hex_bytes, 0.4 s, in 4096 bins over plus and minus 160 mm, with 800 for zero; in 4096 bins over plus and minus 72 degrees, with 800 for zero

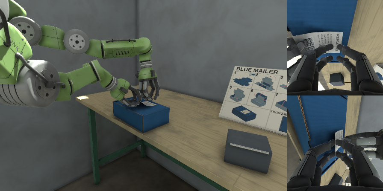R -33 250 772, 62 61 50, 46 -79 40, 0, tips 18 -5 146, 18 7 146, -18 6 146, -18 -5 146. L 38 250 816, 15 97 -20, 77 1 64, 8, tips 18 12 146, 18 -12 146, -18 -13 146, -18 12 146. Base. Camera 1165, 0 28 96, 100 -1 0

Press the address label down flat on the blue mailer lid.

8057F5801800800800FFF80080080080080080080080080080080080082E7E98E7800800800FFF80082E81E8007C08288007D282A800850828800800800
